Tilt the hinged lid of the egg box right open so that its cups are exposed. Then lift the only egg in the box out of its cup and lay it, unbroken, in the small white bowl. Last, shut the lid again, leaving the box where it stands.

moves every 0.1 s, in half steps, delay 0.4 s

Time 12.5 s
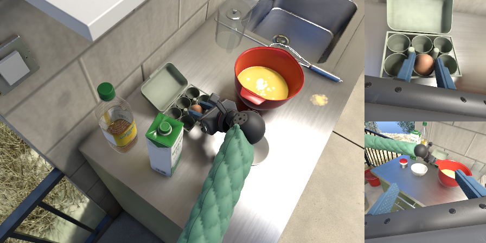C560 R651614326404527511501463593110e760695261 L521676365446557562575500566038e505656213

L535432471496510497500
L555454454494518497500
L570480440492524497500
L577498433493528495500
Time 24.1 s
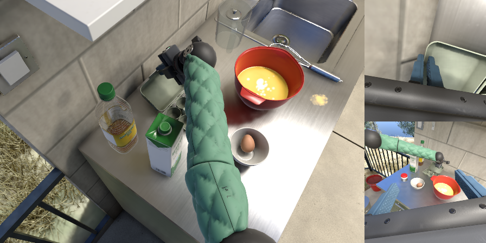C560 R651576326404526511501463593110e760656261 L492669397448574543559567455008e532603248

L509482491
L509480491
L512480490502500500507
L512482490502500500507
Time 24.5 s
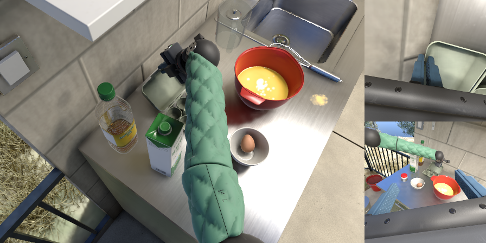C560 R651576326404526511501463593110e760656261 L493666396448574543559567455006e529602246

L512482490500500500507
L514482490500500500507
L514482490500500500507
L514482488502500502507
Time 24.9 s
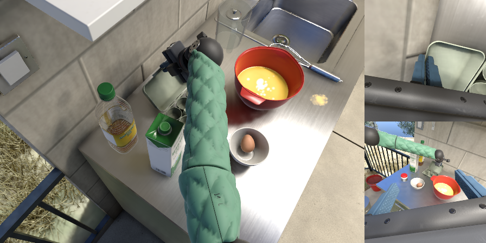C560 R651576327404526511501463593110e760656261 L495663395448573544559568456005e526601244

L518478487508500513507
L520476485517500523507
L523476481522500528500e494504497
L525478481524500530500e496492499
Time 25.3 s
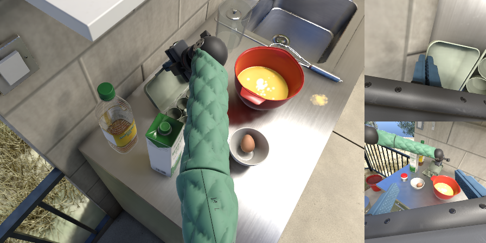C560 R651576326404526511501463593110e760656261 L497660393448573544559568456003e524601242

L527480482522500530500e503480509
L529482482520500527500e511458524
R504498499 L527486484519500525500e519430535
L522488485517500523500e533416549
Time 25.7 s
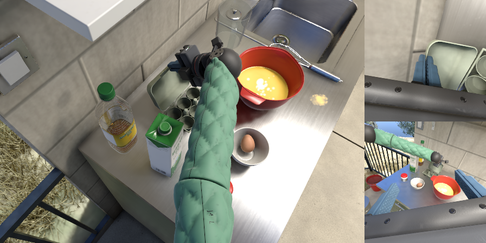C560 R651576326404526511501463593110e760657261 L501656390437558552546582465003e518600237

L520490485515500520500e549416562
L521492483517498523500e565422564
L519492481517498523500e573442565
L514492486512498516500e561468550
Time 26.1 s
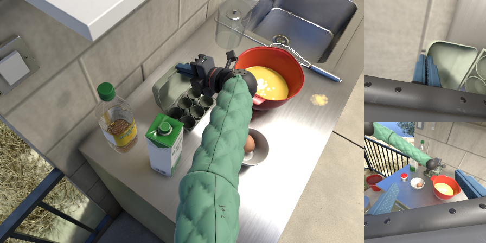C560 R651576326404526511501463593110e760657261 L507654387428536559528593479003e516589238

hold
hold
R501496496 L501496496
L502496498500500500513
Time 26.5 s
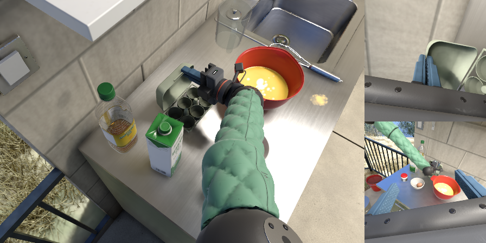C560 R651576327404526511501463593110e760656261 L510653384424516563513599491003e524570248

hold
hold
R504496499
L505494495498500500500
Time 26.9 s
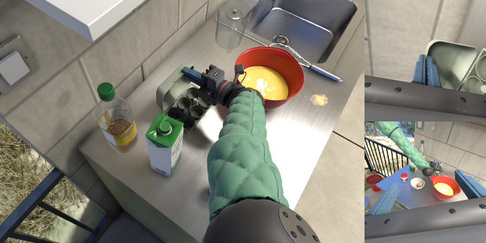C560 R651576326404527511501463593110e760656260 L510653383423515562512599491003e526567249

L516488484497500495500
L526480476491500491484
L517474480485498482500
L501470492480496475500
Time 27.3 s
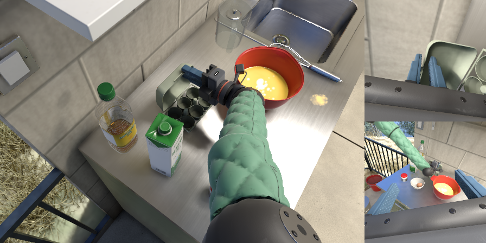C560 R651576327404526511501463593110e760656260 L510653383423515562512599491016e526567250

L482472501478496472500
L469480507476496470500
L453488517476498468500
L440496521476500468500e505530509
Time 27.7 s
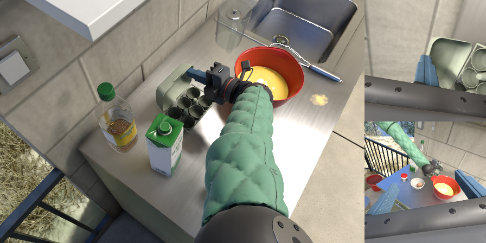C560 R651576326404526511501463593110e760656260 L514649380425528560522596483000e523562247

L440510519478500472500e509552509
L447526514481500475500
L464542509487500482500
L480546501492502489500
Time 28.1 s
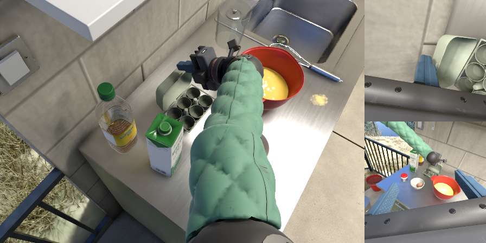C560 R651576326404526511501463593110e760656260 L505646383432553551543585468000e519558243

R507498497 L508522487
L530488474500500500500
L543474466
R503496494 L546474462
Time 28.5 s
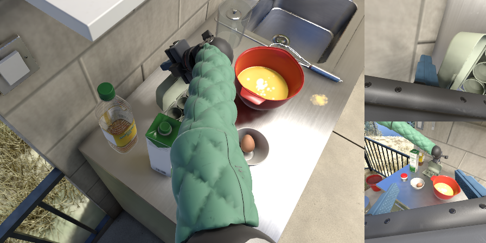C560 R651576327404527511501463593110e760657261 L495654387443570543556572458000e519565243

L550484461
L555496460
L553512459
L552522461
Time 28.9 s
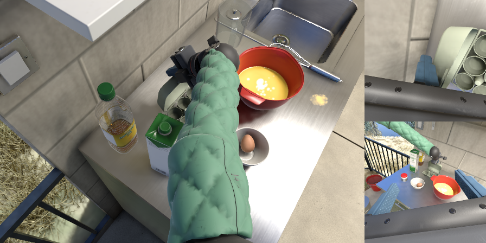C560 R651576326404526511501463593110e760657261 L501653381443570543556571458000e516564241

L548526465e512512512
L539526467502500502500
L537530471503500507500
L534534475505500507500
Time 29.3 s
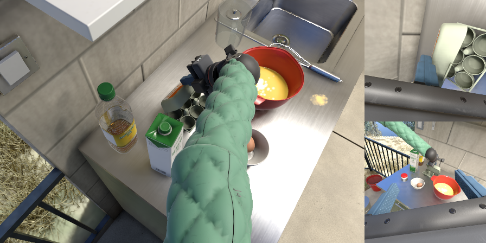C560 R651576326404526511501463593110e760657261 L512654373443570543556571458000e513561237

L525532480505500507500
L518526485503500505500
L511518492503500505500
L509512493
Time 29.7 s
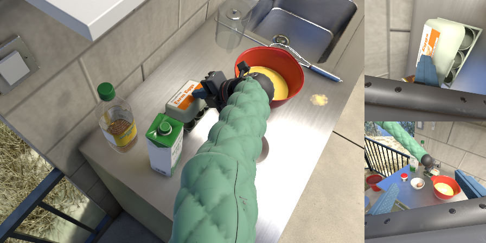C560 R651576326404526511501463593110e760657261 L520661367442568544554573459000e512562237

L505504495502500502500
hold
hold
hold
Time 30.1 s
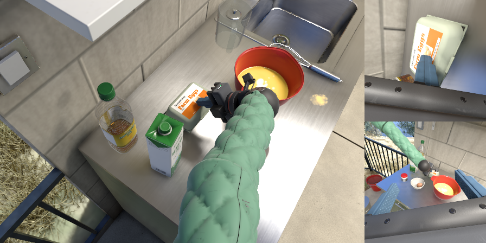C560 R651576326404527511501463593110e760657261 L523667365439565546552576461000e513566238

L509458493
L518422487500500500540e500464498
L528408474500500500540
L536416461500500500540
L544422452500500500540
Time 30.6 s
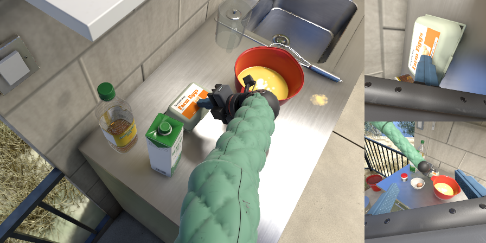C560 R651576326404526511501463593110e760657261 L523668364439564546551577461000e513566238

L548424447500500500540
L548432447498498500540e497468491
L548434449498498500540e501470496
L531456466500500502525e504486503
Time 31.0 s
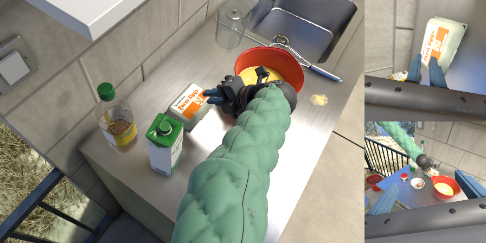C560 R651576326404526511501463593110e760657261 L528652359439564547551577461027e509557233

R504498499 L512484488e508504511
Le512508516
hold
hold
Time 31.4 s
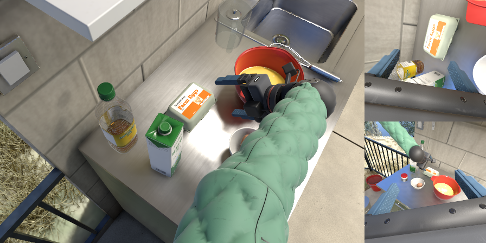C560 R651576326404526511501463593110e760656261 L538637348439564546552576461105e506548227

hold
hold
L505494497
hold
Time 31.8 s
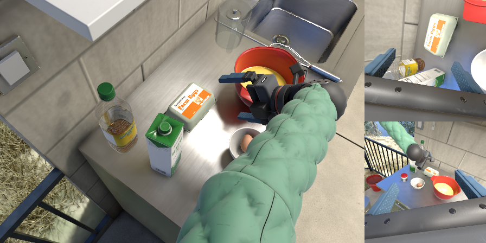C560 R651576327404527511501463593110e760657261 L539636347439564547551577461110e505547227

hold
hold
hold
hold
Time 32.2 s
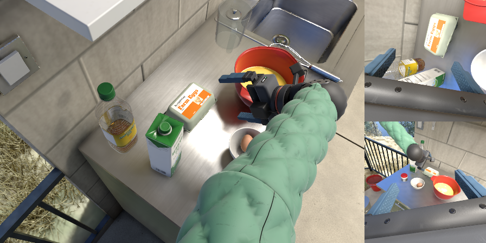C560 R651576326404526511501463593110e760657261 L539635347439564547551577461110e505547227

hold
hold
hold
hold
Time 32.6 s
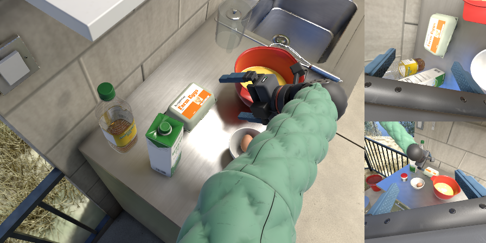C560 R651576326404527511501463593110e760657260 L540635347439564546551577461110e505547227

hold
hold
hold
hold
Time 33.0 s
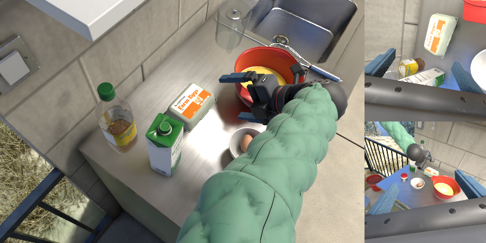C560 R651576326404526511501463593110e760657261 L540635347439564547551577461110e505547227

done
